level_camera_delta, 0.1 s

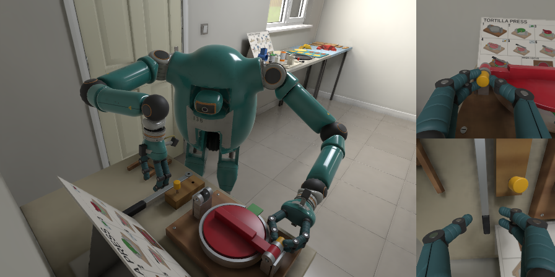R -152 493 563, -9 99 -10, 72 -1 -70, 46, tips 0 -32 145, 12 31 146, -12 31 146. L 194 503 369, -65 1 -76, -76 0 65, 9, tips 0 12 145, 12 -16 146, -12 -13 146. Base. Camera 579, 2 51 86, 100 -4 0

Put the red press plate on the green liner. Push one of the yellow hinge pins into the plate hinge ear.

R499506502500499500501t500500500i500500500m500500500 L501500501500500500491t500469482i500526488m500526487
